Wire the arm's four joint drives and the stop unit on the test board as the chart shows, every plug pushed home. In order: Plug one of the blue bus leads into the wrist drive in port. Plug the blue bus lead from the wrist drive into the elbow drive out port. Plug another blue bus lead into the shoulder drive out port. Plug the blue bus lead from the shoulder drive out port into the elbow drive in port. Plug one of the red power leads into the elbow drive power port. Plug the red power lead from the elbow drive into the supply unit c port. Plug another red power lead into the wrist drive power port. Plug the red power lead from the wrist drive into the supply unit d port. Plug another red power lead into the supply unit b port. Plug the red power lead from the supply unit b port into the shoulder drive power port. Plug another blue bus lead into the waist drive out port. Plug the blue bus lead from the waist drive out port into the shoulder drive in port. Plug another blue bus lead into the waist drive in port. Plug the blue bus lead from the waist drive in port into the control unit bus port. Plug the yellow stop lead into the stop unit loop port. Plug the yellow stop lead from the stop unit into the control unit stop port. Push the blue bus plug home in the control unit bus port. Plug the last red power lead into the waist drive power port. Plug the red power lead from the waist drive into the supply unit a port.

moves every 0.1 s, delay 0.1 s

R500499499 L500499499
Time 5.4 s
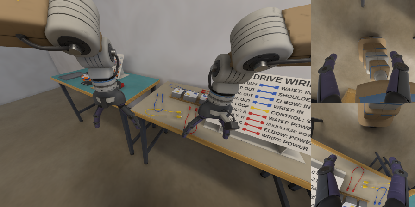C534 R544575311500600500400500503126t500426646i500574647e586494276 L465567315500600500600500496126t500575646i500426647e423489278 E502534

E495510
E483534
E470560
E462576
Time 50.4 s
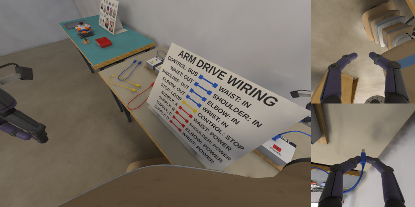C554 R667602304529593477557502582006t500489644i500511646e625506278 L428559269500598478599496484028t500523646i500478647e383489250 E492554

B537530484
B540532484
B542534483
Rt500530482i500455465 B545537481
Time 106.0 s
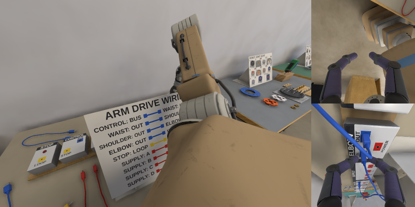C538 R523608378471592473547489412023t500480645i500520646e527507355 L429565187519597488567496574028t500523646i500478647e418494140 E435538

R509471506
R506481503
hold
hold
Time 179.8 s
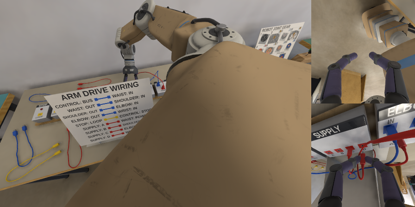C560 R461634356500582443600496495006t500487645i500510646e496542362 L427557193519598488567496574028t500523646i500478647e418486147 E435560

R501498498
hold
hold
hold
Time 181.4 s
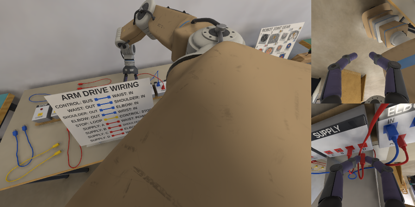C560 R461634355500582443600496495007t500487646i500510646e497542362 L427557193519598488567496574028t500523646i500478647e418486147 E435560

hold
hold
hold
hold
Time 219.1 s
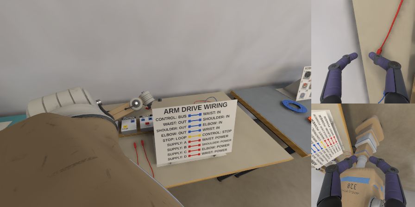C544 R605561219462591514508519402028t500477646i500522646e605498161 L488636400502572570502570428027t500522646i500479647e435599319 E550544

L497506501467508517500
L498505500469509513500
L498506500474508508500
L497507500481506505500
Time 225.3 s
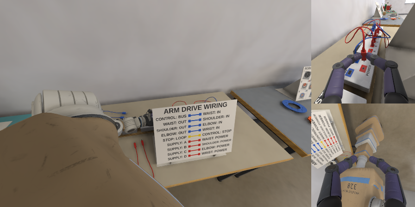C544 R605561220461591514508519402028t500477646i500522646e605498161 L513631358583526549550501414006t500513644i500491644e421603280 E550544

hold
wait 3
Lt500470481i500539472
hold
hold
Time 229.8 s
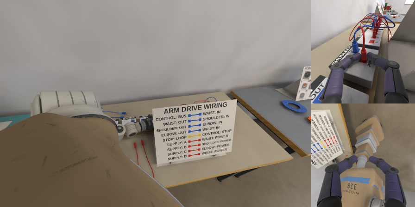C544 R605561220461591514508519402028t500477646i500522646e605498161 L512643360584525549550500413013t500517644i500487645e425605282 E550544

L484491490i500496500
L477488486t500501501i500495501
L473486484t500502501i500495501
L475486486t500503501i500496501
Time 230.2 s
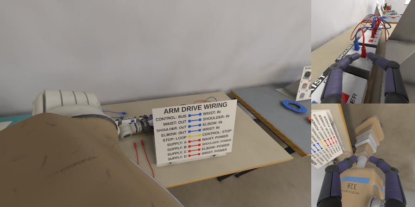C544 R605561219461591514508519402028t500477646i500522646e605498161 L506640356584525549550501414017t500517645i500485645e420602277 E550544

L484491491i500497501
hold
hold
L500499500
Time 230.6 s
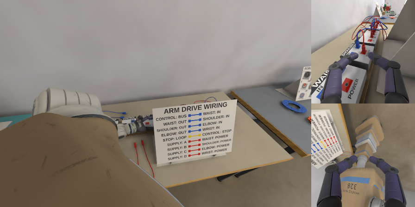C544 R605561220461591514508519402028t500477646i500522646e605498162 L500637352584525549550500413023t500520646i500481646e414598273 E550544

L499497499t500503500i500497500
L495488498500501500500
L491478498500503499500
L487467501500509497500
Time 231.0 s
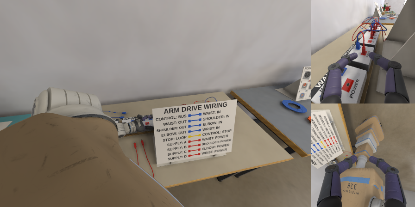C544 R605561220461591514508519402028t500477646i500522646e605498161 L499635352584525548550500413027t500522646i500479646e413598272 E550544

L485460507500516494500
L487459517497522492500
L490462526495525491500
L492466531493525493500
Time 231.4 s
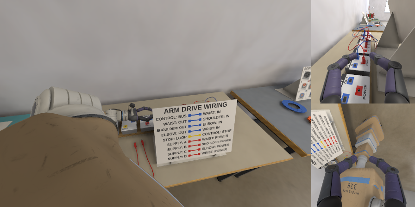C544 R605561220461591515508519402028t500477646i500522646e605498162 L494620355594519529530496405029t500523646i500478646e403589286 E550544

L493470533493524495500
L493473532494521496500
L491475530494517498500
L488479527494511502500
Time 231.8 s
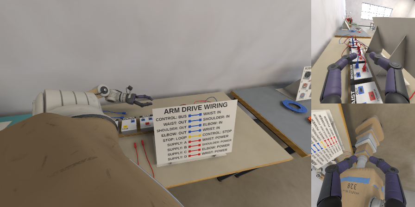C544 R605561219461591514508519402028t500477646i500522646e605498161 L491606368599511490492484402029t500523646i500477646e404576319 E550544

L486484525495507505500
L487491517497504506500
L489495511499502505500
L494497504
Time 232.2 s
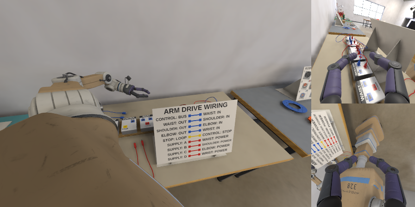C544 R605561219462591514508519402028t500477646i500522646e605498160 L485601378596517480484476404029t500523646i500477646e411560336 E550544

L498498500500500501500
hold
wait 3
L500498497
L501497496
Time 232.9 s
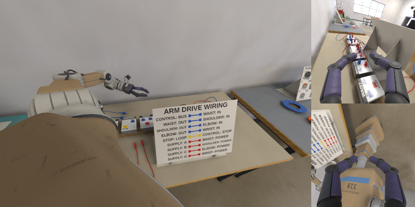C544 R605561219461591514508519402028t500477646i500522646e605498161 L484601379596518479484476404029t500523646i500477646e412558338 E550544

hold
hold
hold
R500500498 L500499498
R500505498e500505502 L500504498e501506501
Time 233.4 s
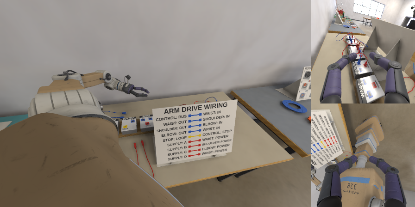C544 R605561219461591514508519402028t500477646i500522646e605498161 L484601378596518479484476404029t500523646i500477646e412558337 E550544

R500512498e500512502 L499510498e502514501
R499518499e500519502 L499517498e504521502
R499522499e502523501 L500522499e505523503
R500526498e503525500 L500525499e506524503
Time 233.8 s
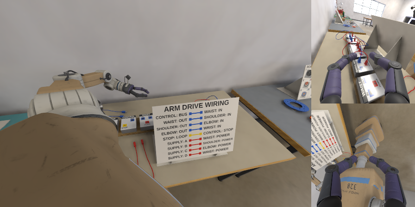C544 R605561219461591514508519402028t500477646i500522646e605500161 L484601378596518479484476404029t500523646i500477646e413560338 E550544

R500524498e502523501 L500522498e504523503
R500522498e501522501 L500520498e503523502
R499520498e501521502 L500519497e503522502
R499519498e501521502 L500519498e503522502
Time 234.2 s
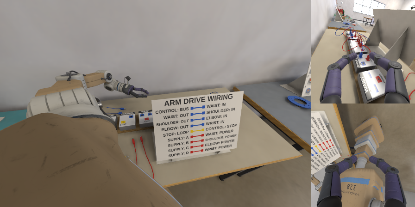C544 R605562219461591514508519402028t500477646i500522646e606499160 L484602378596518479484476404029t500523646i500477646e414559339 E550544

R500519499e501520502 L500519498e503521502
R500520499e501520502 L499518498e503520502
R500521498e501521501 L500519498e503521502
R500518498e500520501 L500517498e503521502
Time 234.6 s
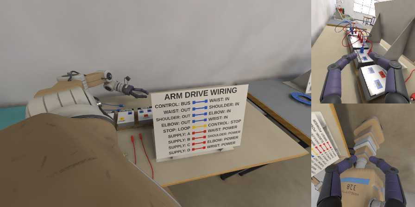C544 R604562219462591514508519402028t500477646i500522646e606501159 L484603378596518479484476404029t500523646i500477646e415561339 E550544

R500515498e499518502 L500514498e503521502
R499511498e499515503 L500510498e503518502
Le503510502
hold
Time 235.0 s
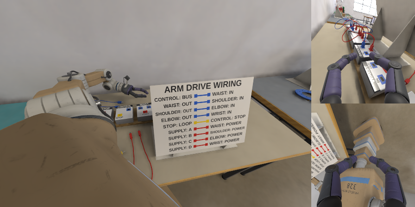C544 R604561218462591514508519402028t500477646i500522646e605499159 L483601377596518479484476404029t500523646i500477646e415560339 E550544

hold
hold
L500499498
R500500499 B499501500
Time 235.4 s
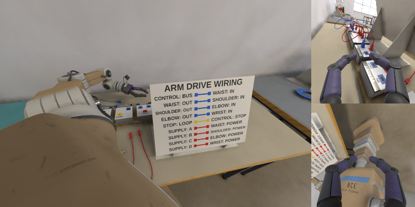C544 R604560218462591514508519402028t500477646i500522646e605498159 L483600377596518479484476404029t500523646i500477646e415560340 E550544

B495506506
B487515517
B479524527
B474531533
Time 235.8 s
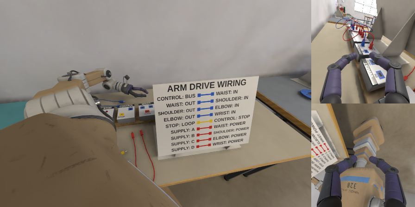C544 R603561218461591514508519402028t500477646i500522646e602499160 L482600377596518479484476404029t500523646i500477646e411559339 E550544

B472532536
B473530534
B478525527
B488515516
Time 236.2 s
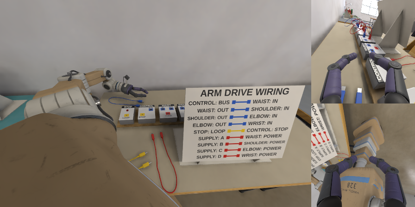C544 R604560218462591514509519402028t500477646i500522646e605498159 L483601377596518479484476404029t500523646i500477646e416559339 E550544

hold
hold
hold
hold
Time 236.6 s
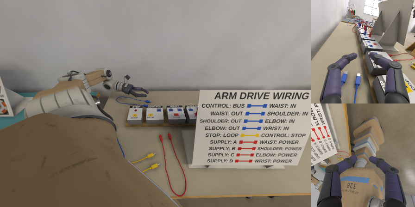C544 R605561218461591514508519402028t500477646i500522646e605499159 L484600377596518479484476404029t500523646i500477646e416560339 E550544

hold
hold
hold
hold
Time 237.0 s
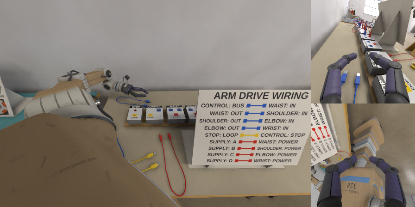C544 R604560218462591514509519402028t500477646i500522646e605499159 L483601377596518479484476404029t500523646i500477646e416559340 E550544

hold
hold
L498501499503501501500
L495504500506503501500
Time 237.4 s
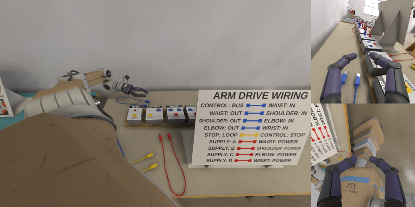C544 R604560218461591514508519402028t500477646i500522646e605499159 L483600377596518479484476404029t500523646i500477646e415560340 E550544

L494507501507504501500
L493510502508504501500
L493512503507504501500
L493513503506503500500
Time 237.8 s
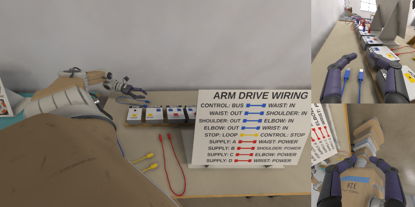C544 R604560218462591514508519402028t500477646i500522646e605499159 L481604378595521476479485403029t500523646i500477646e416556341 E550544

L494513503505502500500
L496514502504502500500
L499514500
L501514499
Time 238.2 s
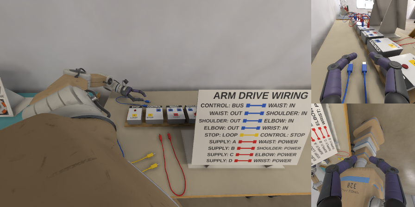C544 R604560218462591514508519402028t500477646i500522646e605499159 L478611380593523473474492404029t500523646i500477646e418557342 E550544

L501509498501500500500
hold
hold
hold
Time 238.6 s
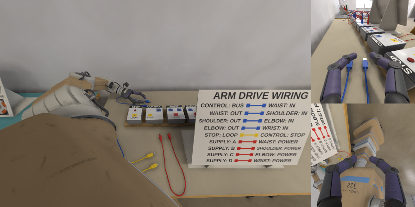C544 R604560218461591514508519402028t500477646i500522646e605499159 L478615379593523473473493404029t500523646i500477646e420560342 E550544

hold
hold
L499498499
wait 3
L501506497
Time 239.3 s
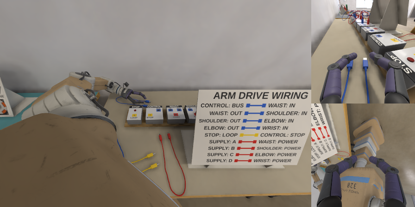C544 R604560218461591514508519402028t500477646i500522646e605499159 L478615380593524473474493404029t500523646i500477646e420560342 E550544

L501513496500499500500
L502516496
L502516496500499501500
L502513496
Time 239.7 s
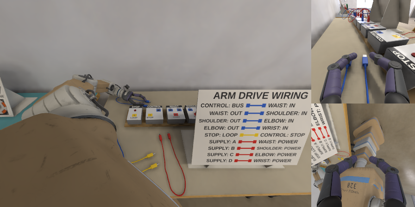C544 R604560218461591514508519402028t500477646i500522646e605499159 L479620379594523473474493404029t500523646i500477646e422564342 E550544

L501509497
L501506497t500492498i500513496
L501507497500499501500t500482494i500525490
Lt500473488i500536481
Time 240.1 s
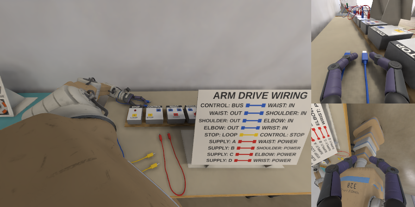C544 R604560218462591515508519402028t500477646i500522646e605499160 L479624379594524474475494403024t500522645i500482645e424567342 E550544

L501500499t500471484i500538475
Lt500471483
Lt500470483i500537475
hold
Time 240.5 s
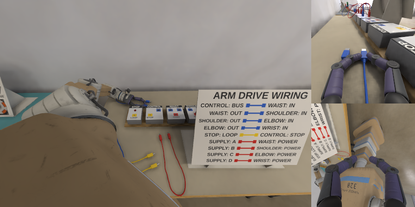C544 R604560218461591514508519402028t500477646i500522646e605499159 L479626378594524475476493403009t500515644i500490642e424568342 E550544

hold
hold
L497488499
L497476501499500501500
L507467502499502503500
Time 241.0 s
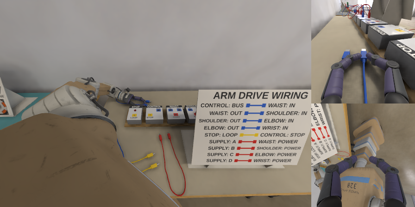C544 R604560218461591514508519402028t500477646i500522646e605499159 L479624378594524475476493403009t500515643i500489643e423567342 E550544

L519464501498503504500
L528470500497504505500
L531479499497504506500
L529485497497504506500
